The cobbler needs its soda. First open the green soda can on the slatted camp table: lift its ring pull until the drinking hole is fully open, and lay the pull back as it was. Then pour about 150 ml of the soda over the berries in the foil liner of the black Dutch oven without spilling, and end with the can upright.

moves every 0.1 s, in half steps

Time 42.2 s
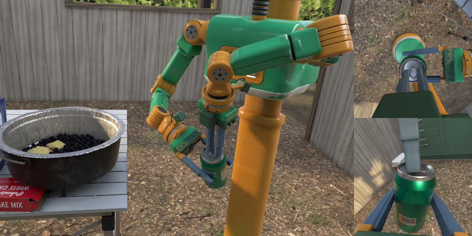C521 R539607425572538442430544443065e499577510 L533591423507595531430483570015e576517398

L504508506
hold
hold
hold
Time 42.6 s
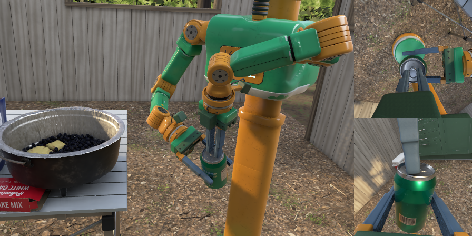C521 R539607425572538442431544443065e499577511 L533592423507595531430483570015e576517398

L501504503500500500497
hold
L504504501500500500497
hold
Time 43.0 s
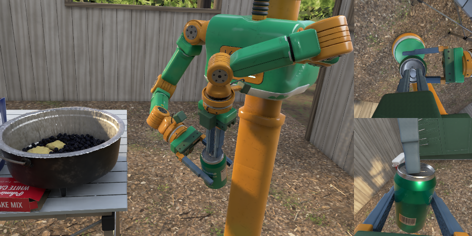C521 R539607425572538442430544443065e499577511 L533592423507595531430483569013e575517398

L503504503500500500497
hold
hold
hold
